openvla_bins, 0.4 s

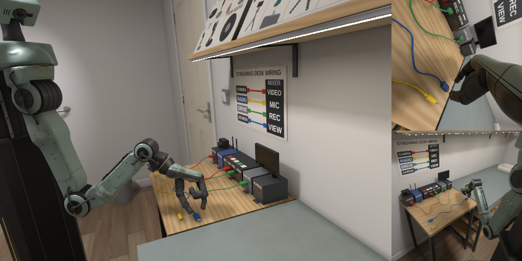R 1 265 827, 26 94 -21, 93 -19 30, 15, tips 19 32 149, 20 81 150, 8 53 90, -13 48 80. Base. Camera 504, -10 -97 -24

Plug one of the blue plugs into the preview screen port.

128 130 127 128 130 128 35 128 128 128 128 128 128 128 128 128 128 128 128 128 128 128
